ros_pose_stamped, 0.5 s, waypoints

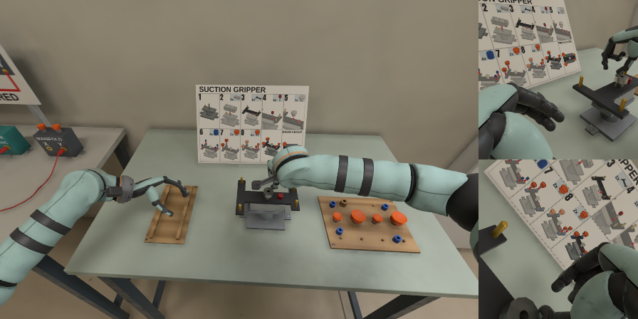R 536 -67 132, 5 -2 -100, 99 12 5, 8, tips 13 28 102, 13 62 105, 5 37 62. L 441 186 150, -26 -72 -65, -94 34 0, 55, tips 12 -6 105, 18 -73 106, 3 -73 106. Base. Camera 107 4 626, 73 4 -68, 6 -100 0
right_pose: {position: {x: 0.5359, y: -0.0673, z: 0.1316}, orientation: {x: 0.663, y: 0.748, z: 0.011, w: 0.024}}
right_gripper: {position: 0.0082}
right_thumb: {thumb_x: 0.0131, thumb_y: 0.0285, thumb_z: 0.1021}
right_index: {index_x: 0.0129, index_y: 0.0620, index_z: 0.1053}
right_middle: {middle_x: 0.0048, middle_y: 0.0365, middle_z: 0.0618}
left_pose: {position: {x: 0.4412, y: 0.1864, z: 0.1502}, orientation: {x: 0.523, y: -0.741, z: 0.241, w: 0.345}}
left_gripper: {position: 0.0550}
left_thumb: {thumb_x: 0.0124, thumb_y: -0.0057, thumb_z: 0.1048}
left_index: {index_x: 0.0177, index_y: -0.0733, index_z: 0.1058}
left_middle: {middle_x: 0.0030, middle_y: -0.0733, middle_z: 0.1056}
base: {forward: 0.0000, left: 0.0000, turn_left: 0.000}

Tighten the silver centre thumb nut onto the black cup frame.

right_pose: {position: {x: 0.5314, y: -0.0636, z: 0.1318}, orientation: {x: 0.660, y: 0.751, z: 0.009, w: 0.017}}
right_gripper: {position: 0.0365}
right_thumb: {thumb_x: 0.0141, thumb_y: 0.0027, thumb_z: 0.1027}
right_index: {index_x: 0.0128, index_y: 0.0615, index_z: 0.1053}
right_middle: {middle_x: 0.0053, middle_y: 0.0361, middle_z: 0.0615}
left_pose: {position: {x: 0.4388, y: 0.1873, z: 0.1511}, orientation: {x: 0.523, y: -0.742, z: 0.242, w: 0.344}}
left_thumb: {thumb_x: 0.0125, thumb_y: -0.0054, thumb_z: 0.1048}
left_index: {index_x: 0.0177, index_y: -0.0734, index_z: 0.1058}
left_middle: {middle_x: 0.0030, middle_y: -0.0735, middle_z: 0.1056}
base: {forward: -0.0001, left: -0.0001, turn_left: 0.000}
